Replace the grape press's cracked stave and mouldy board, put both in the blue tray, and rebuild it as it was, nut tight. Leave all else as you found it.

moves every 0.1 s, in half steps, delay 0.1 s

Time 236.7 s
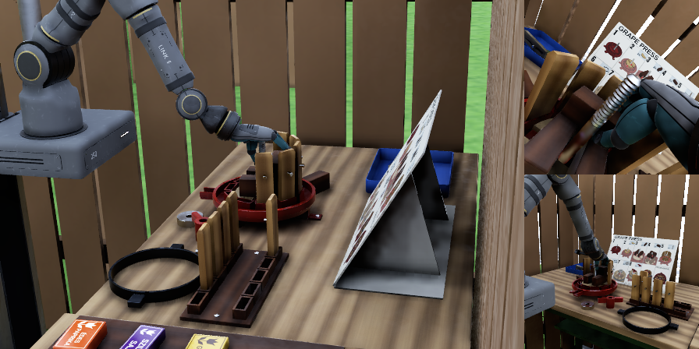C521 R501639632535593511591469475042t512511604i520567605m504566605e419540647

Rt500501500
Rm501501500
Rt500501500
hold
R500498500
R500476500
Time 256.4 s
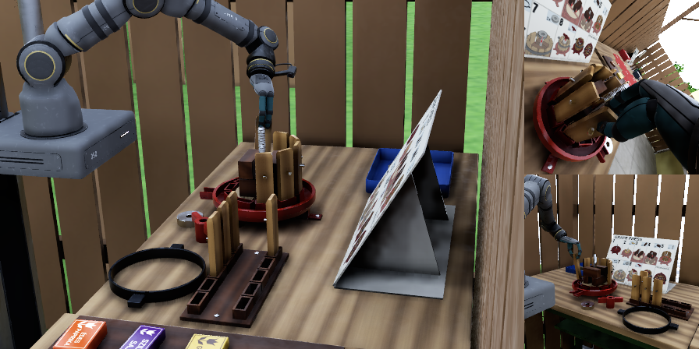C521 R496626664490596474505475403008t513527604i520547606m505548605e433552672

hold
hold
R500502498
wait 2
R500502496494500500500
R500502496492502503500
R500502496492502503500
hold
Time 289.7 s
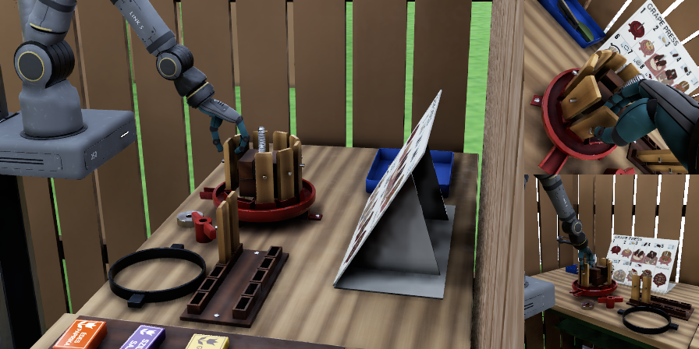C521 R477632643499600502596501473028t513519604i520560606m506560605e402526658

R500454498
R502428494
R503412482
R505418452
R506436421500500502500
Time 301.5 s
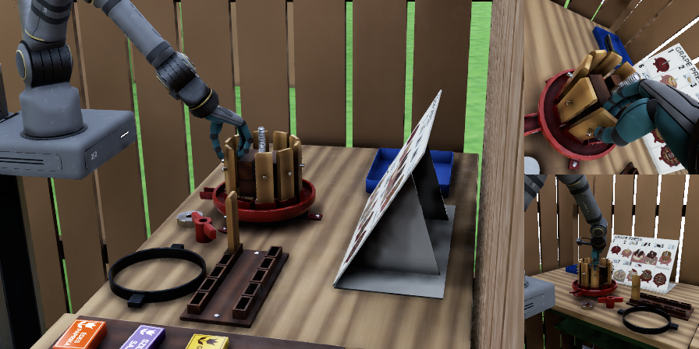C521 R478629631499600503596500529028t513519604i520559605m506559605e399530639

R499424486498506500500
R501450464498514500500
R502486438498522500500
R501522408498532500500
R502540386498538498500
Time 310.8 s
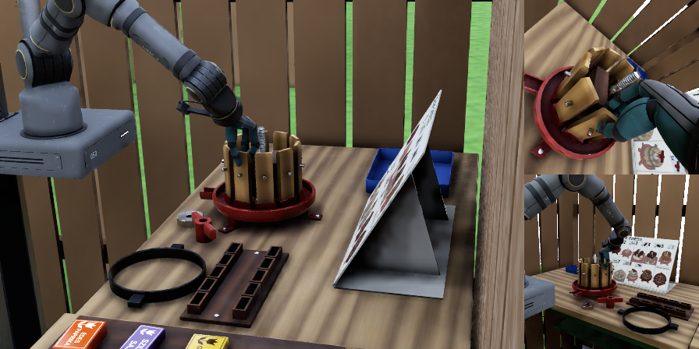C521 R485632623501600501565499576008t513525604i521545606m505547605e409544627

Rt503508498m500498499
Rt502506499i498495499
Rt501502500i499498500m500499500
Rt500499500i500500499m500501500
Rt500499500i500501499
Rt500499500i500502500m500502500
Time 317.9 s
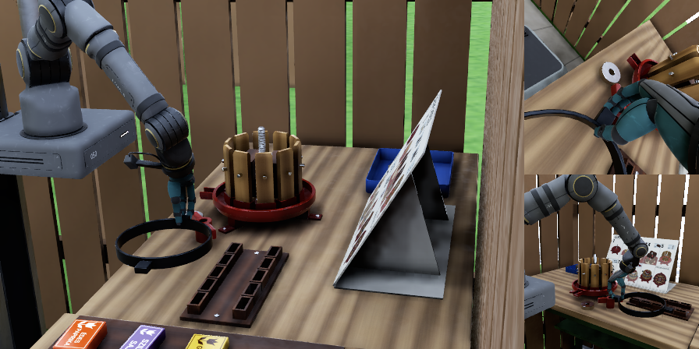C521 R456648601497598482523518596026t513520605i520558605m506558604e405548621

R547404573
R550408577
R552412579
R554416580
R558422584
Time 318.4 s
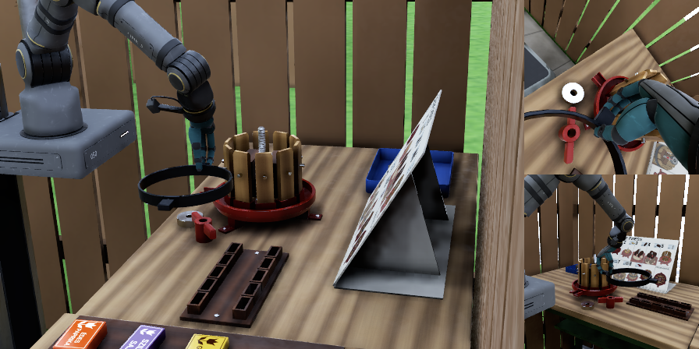C521 R467627618497598482524519595026t513520605i520558605m506558604e405537632

R560428588498502500500
R565436592
R569448593500502502500
R573460597498502502500
R577480599498502502500
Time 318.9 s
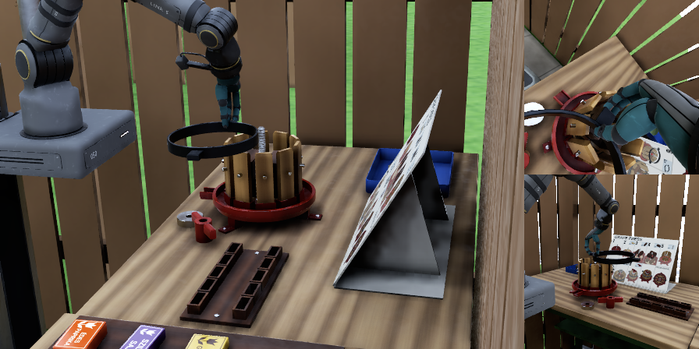C521 R481613637496598482525518595026t513520605i520558605m506558604e410535640

R577500599
R577522593498502500500
R572538585t504541479i498479493m499482493
R559544568
R542540549498502500500
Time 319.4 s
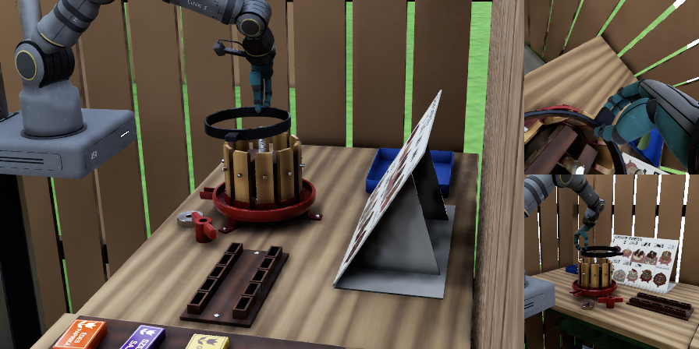C521 R498615658495598482526518595026t513520605i521558605m506558604e422544645

R524526526
hold
hold
R500500500496500500500
hold
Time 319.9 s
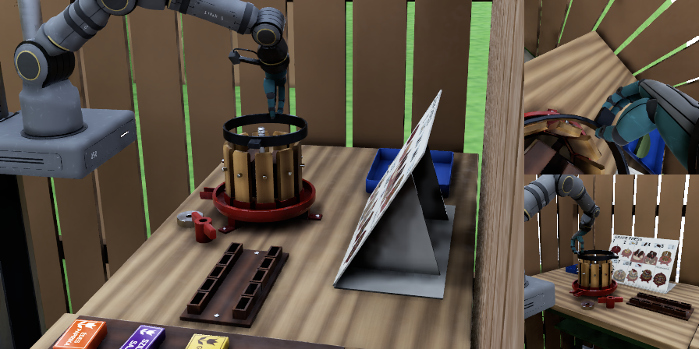C521 R502620663495598483527518595026t511520605i522558605m506559605e425547646

R498500500494500500500
hold
hold
R500500498498508500500
R500500496500516498500
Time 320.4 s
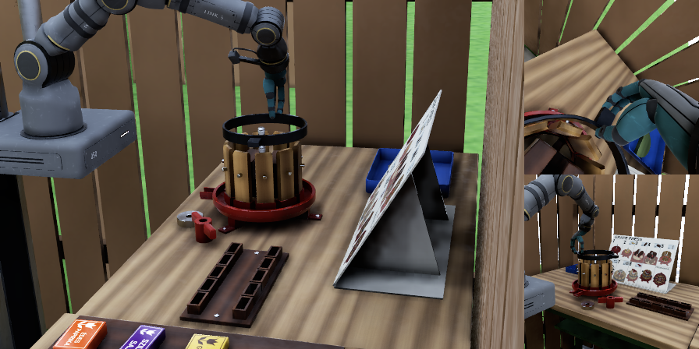C521 R502620663495598481527520594026t511520605i522558605m506559605e425546647

Rt507541479
R498500498500508500500
hold
hold
hold
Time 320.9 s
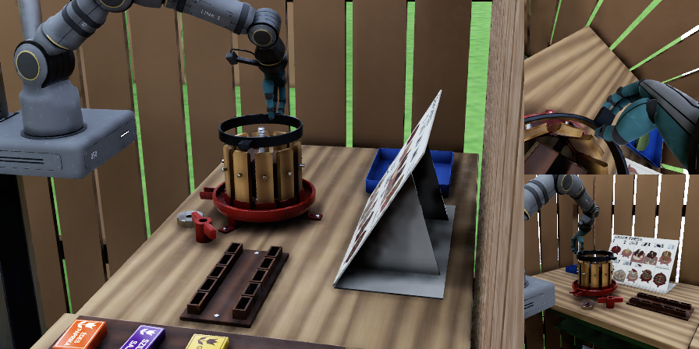C521 R502620663494598483534518592026t512520605i522558605m506559605e424545646

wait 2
R498498500496498500500
R500500500496496500500t507541479
R500510500
R500522500
R498530500
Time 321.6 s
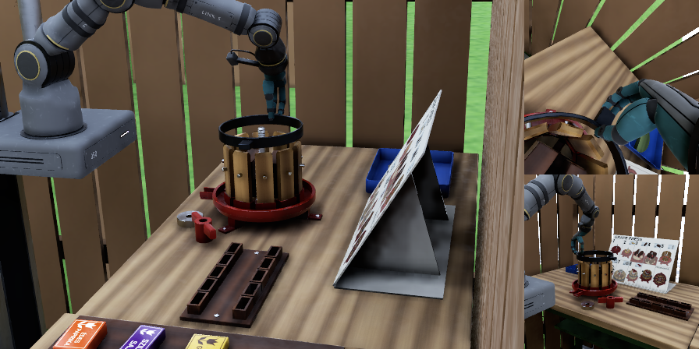C521 R502621663495598483533518593026t512520605i522558605m506559605e425546646

R498532500
R498532500
R500530500
R500520498
hold
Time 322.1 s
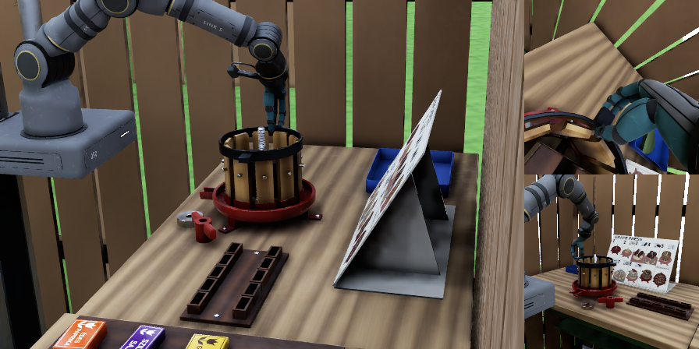C521 R502628663495598483533518593026t512520605i522558605m506559605e426548645

hold
hold
R500514500498498500500t507541478i495479492
R500526502
R500536502498496502500
R500532500
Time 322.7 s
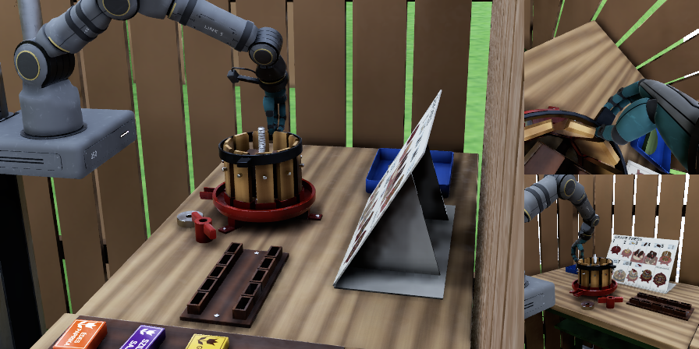C521 R502632663495598483531518593026t513520605i518558605m505558604e427550645

R498520500
R498510500
hold
hold
hold
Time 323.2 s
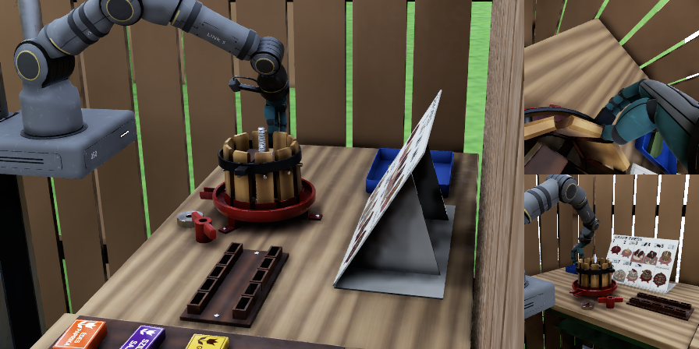C521 R502635663495598483530518594026t513520605i518558605m505558604e428551645

R502500498
R506500496
Rt505541479m500483494
R504500498
hold
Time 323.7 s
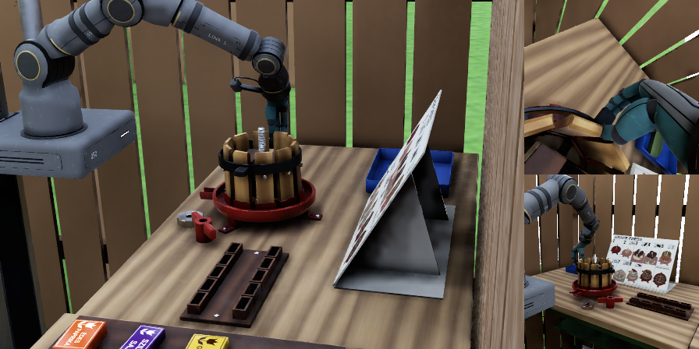C521 R503635663494598483530518594026t514520605i518558605m506558605e429552645

hold
hold
R500492500
R498486500498496502500
R496488500498490506500
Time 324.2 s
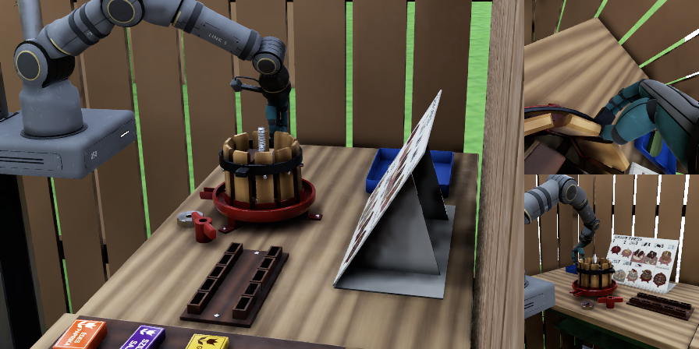C521 R503634663494598483530518594026t514520605i518558605m506558605e429552645

R494496500501484508500t503541479i500479493
R496506500501488508500
R498512500
R500510500
hold
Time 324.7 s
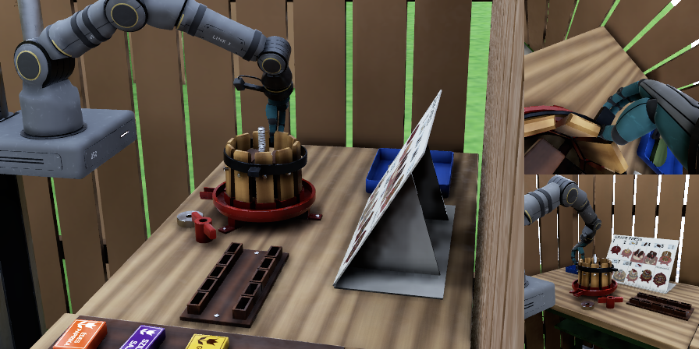C521 R502634663492598484523517596026t513520605i521558605m507558605e431555645

hold
hold
hold
hold
hold
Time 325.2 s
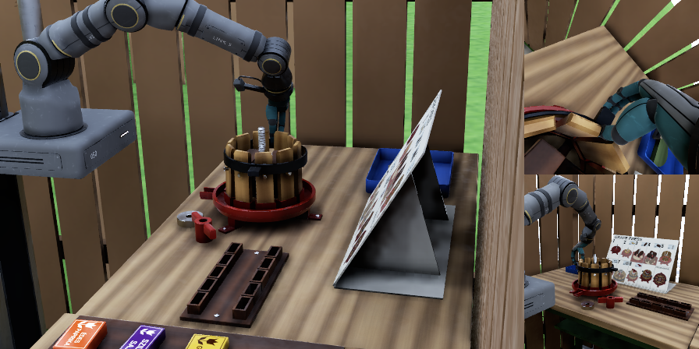C521 R502635663492598484523518596026t513520605i521558605m507559605e431555645

R500502498498498500500
R500500498
R498496500496504498500
R498492500496508496500
R498498500
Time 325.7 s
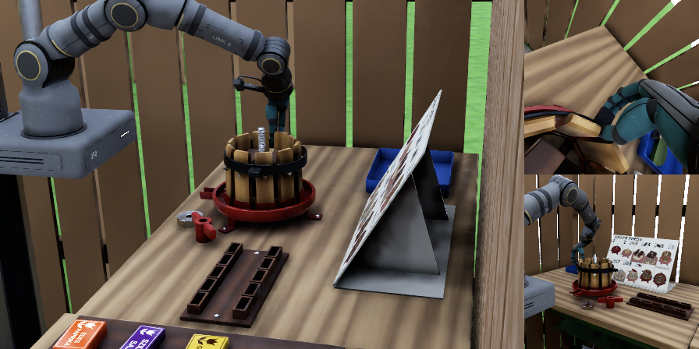C521 R502634663493598483526518595026t512520605i521558605m507559605e430554645

R500504500
hold
hold
hold
hold
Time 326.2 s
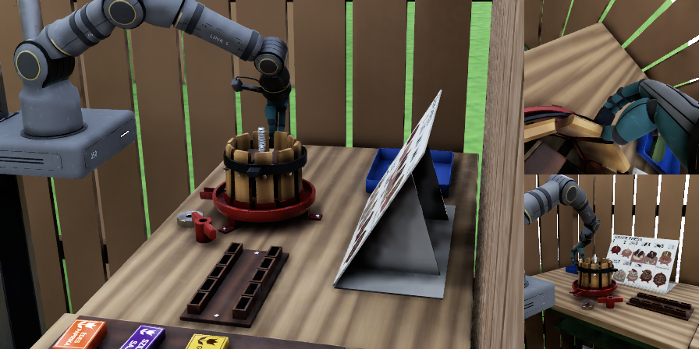C521 R502635663493598483526518595026t512520605i521558605m507559605e430553644

hold
hold
hold
hold
hold
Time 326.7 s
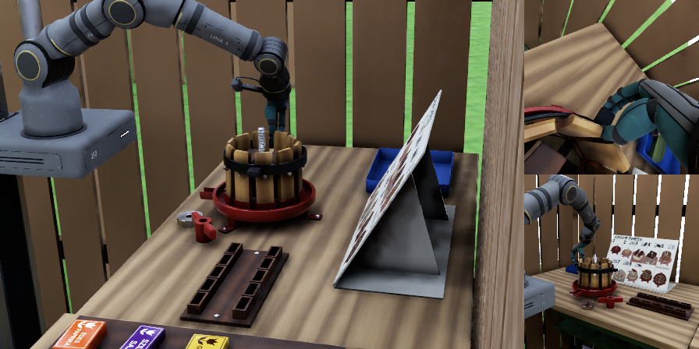C521 R502635663493598483526518595026t512520605i521558605m507559605e429553644

hold
hold
hold
R496502500496508498500t506541479i497480493m497482493
R494502500496512498500
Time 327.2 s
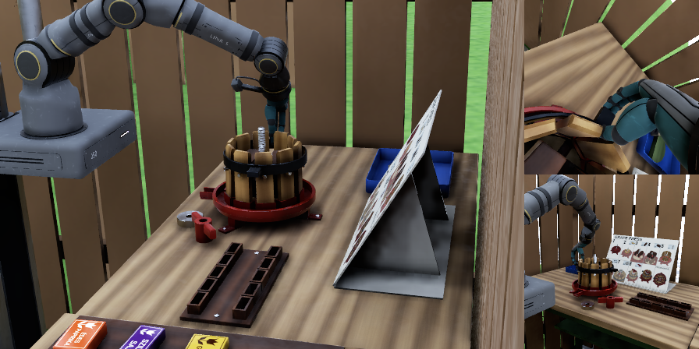C521 R502635663493598483527518594026t512520605i521558605m506559605e429553645

R494502498498512498500
hold
hold
hold
hold
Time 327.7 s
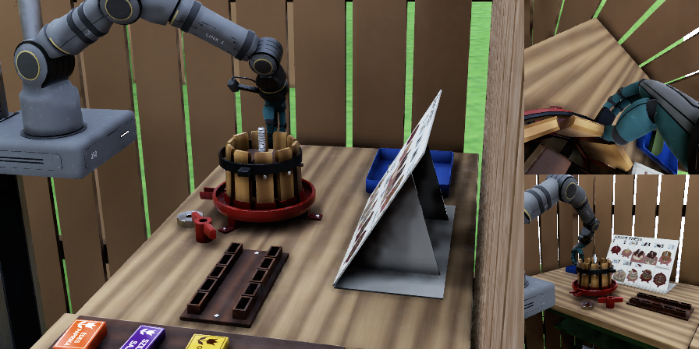C521 R501635663494598484532518593026t512520605i520558605m504559605e428551644

R500502500496498502500
R504502500496496502500
hold
hold
hold
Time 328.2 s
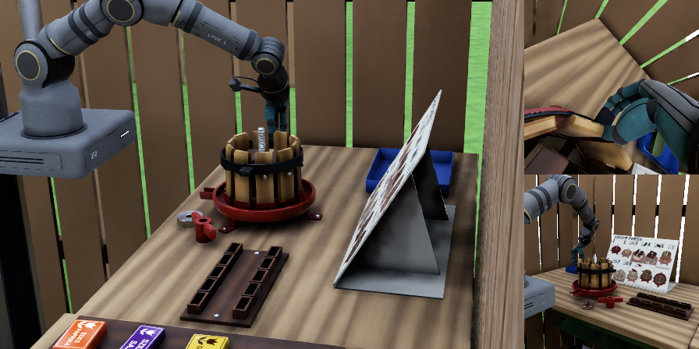C521 R502635663493598483531519593026t512520605i520558605m504559605e429552645

hold
R500504500502500500500t504532487i498484495m500486495
Rt501512497i499495499m500495499
Rt500499500i500501500m500501500
R498504498498500500500t500499500i500502500
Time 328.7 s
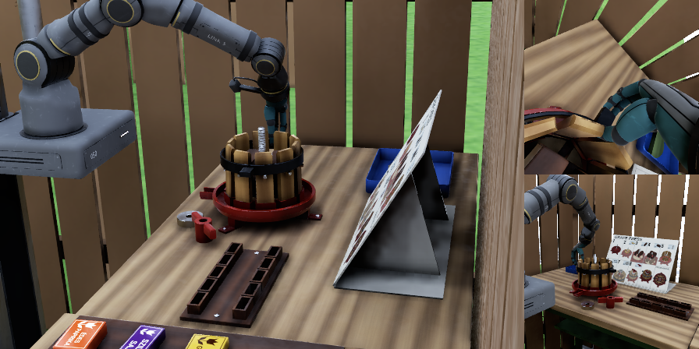C521 R502635663494599484531517594028t512518605i520559605m504559605e429552644

Rt500499500i500502500m500502500
Rt500499500i500502500m500502500
R500502500t501495499i500505500m500506500
Rt501494499i500506500m500507500
Ri500503500m501504500
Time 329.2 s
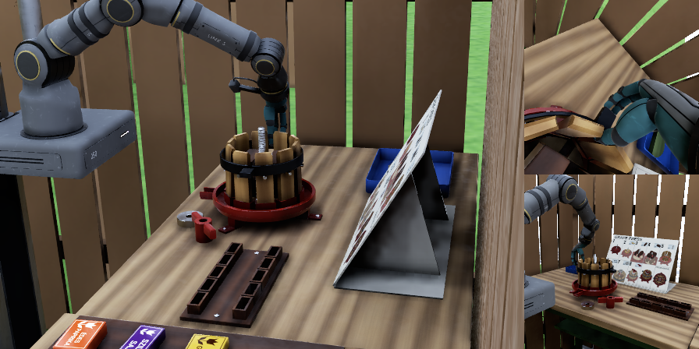C521 R502635663494598483531518593039t512514604i520564605m504565605e429552644

Rt501498500i500499500m501500500
Rt501500500i500499500m501497500
Rt501501500i500499500
Rt501502500
hold
R500500500t501502500
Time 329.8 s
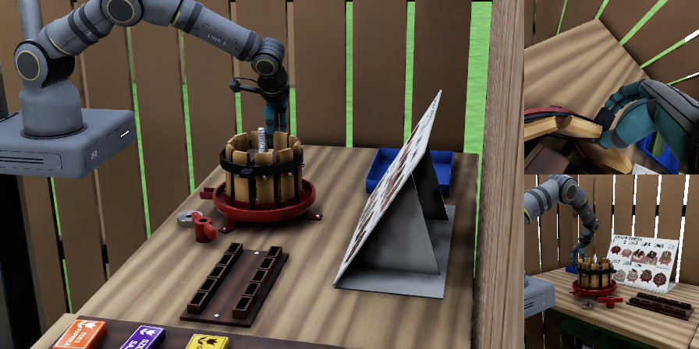C521 R502635663494598483531518593038t513513604i520564605m506564605e429552644

R500484500
R500468500
R500468500t500501500
hold
hold
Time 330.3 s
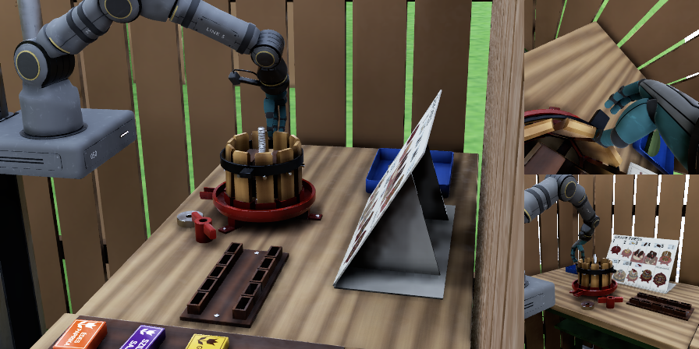C521 R502630663494598483531518593037t513515604i520564605m506564605e427550645

hold
hold
hold
R502484498504500500500t500494500i500506500m500506500
R500464494510500501500t500488500i500511500m500512500
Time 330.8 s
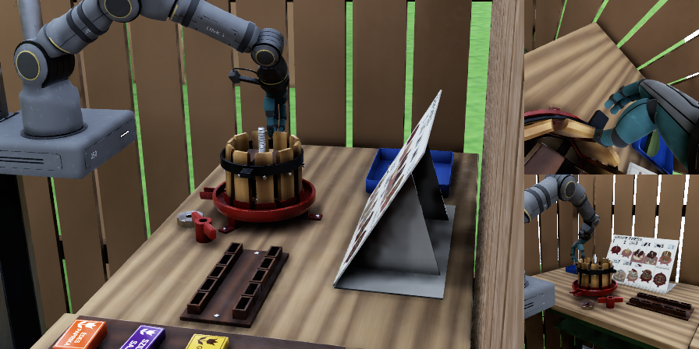C521 R502630663493598484531517594039t513514604i520565605m506565605e427550645

R473450482512498499500t500484500i500516500m500516500
R436450471512498497500t500486500i500513500m500513500
R403462457510498495500
R388478448510498495500e409430482
R384500442508498495500
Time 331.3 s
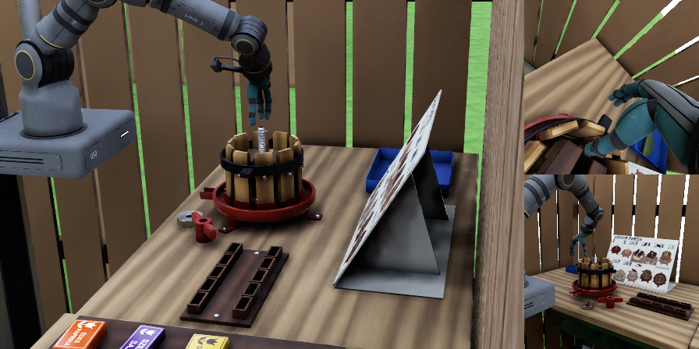C521 R488620657496600492530509595073t513496604i520582606m506582605e414539640

R383516438506498496500
R387536436506498496500
R395552435506498498500
R409570436508498497500
R421586437506498500500
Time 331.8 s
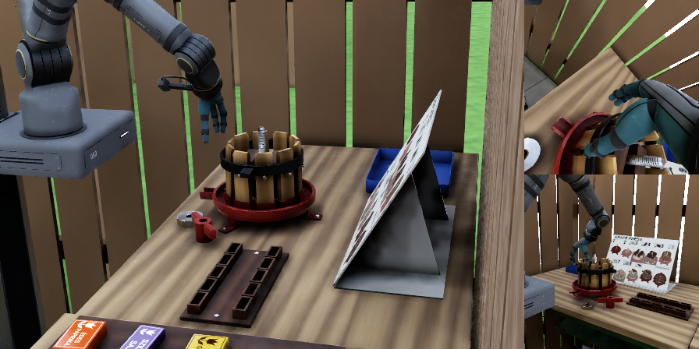C521 R465628643500600497529503596074t513496604i520583606m506582605e400533636

R438600442506498500500
R454612447506498500500
R471618458
R482618467504498500500
R491598481
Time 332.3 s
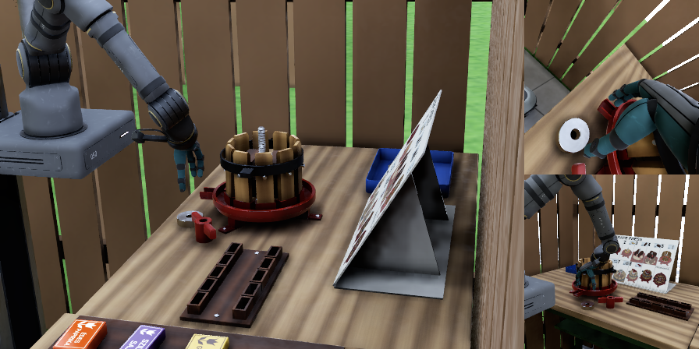C521 R455651632501600501528498596074t513496604i520583606m506582605e403545621

R495572490
R500540496
R500518498
hold
Rm500501500
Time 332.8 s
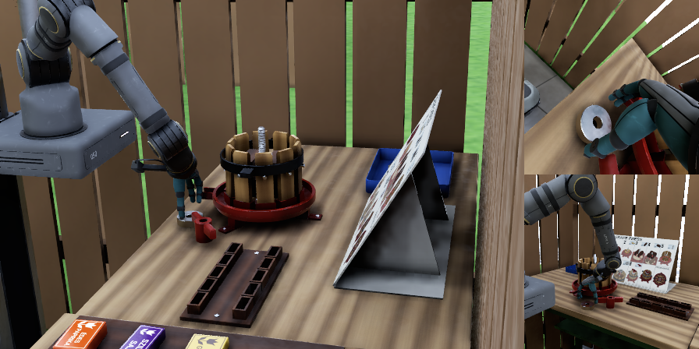C521 R454661631501600502527498596074t513496604i520583606m506582605e405552617

hold
R502506500
R500524502500500502500m499501500
R500540502
R500538502m499502500
Rm500502500
hold
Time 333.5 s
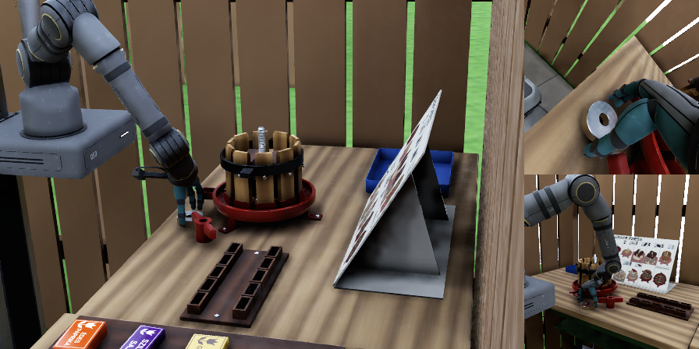C521 R454666631500600502527498596074t513496604i520583606m505582606e406556616

hold
hold
Rt500504500i500498500m500499499
Rt500506501i500496500m500496500
Rt500506500i500496500m500496500
Rt500505500i500496500m500495500
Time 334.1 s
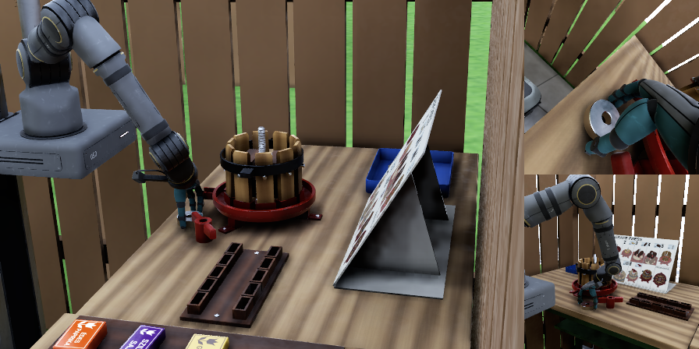C521 R454666631500600502527498596065t513501605i520579606m505578606e407556616

Ri500496500m500496500
Rt500504500i500496500m501495500
Rt500505500i500496500m501495500
Ri500496500m500495500
Rt500499500i500496500m500495500
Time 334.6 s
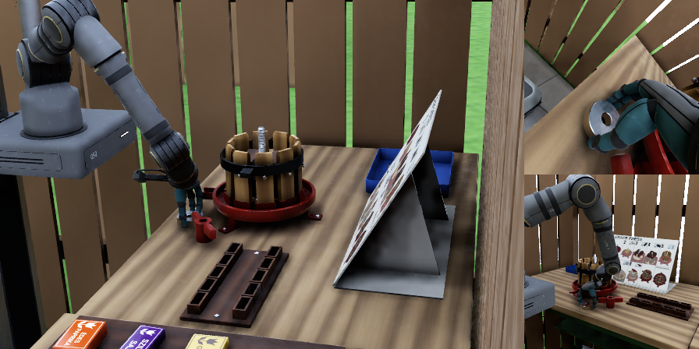C521 R454666631500600502527498596054t513505605i520572606m505571606e407556616

Ri500496500m500500499
Ri500496500
Ri500495500
Rt500506500i500498500m500496500
Rt500513500i499496500m500493500
Rt501519499i499494499m500491499
Ri499493499
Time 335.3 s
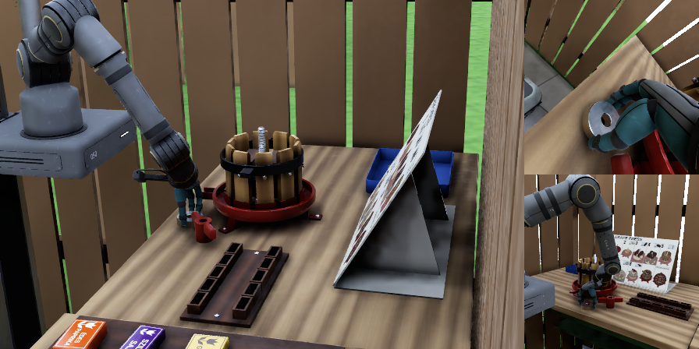C521 R454666631500600502527498596051t513506605i520569606m505570605e407556616

Rt501518498i499492499m500491498
hold
hold
hold
R500498500
R500476500
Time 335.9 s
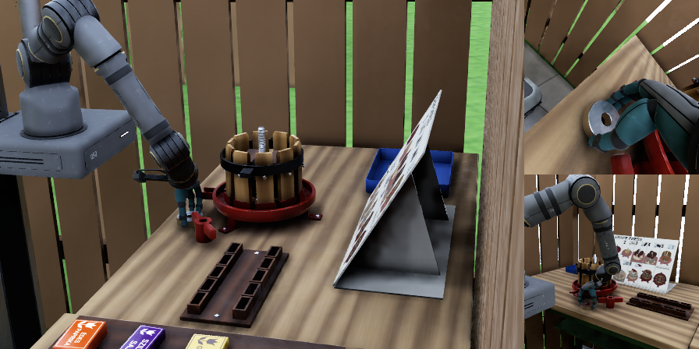C521 R454666631500600502527498596051t513506604i520569605m505569605e407556616

R500448498
R504414496
R508388493
R518374493
R526372494500500500500
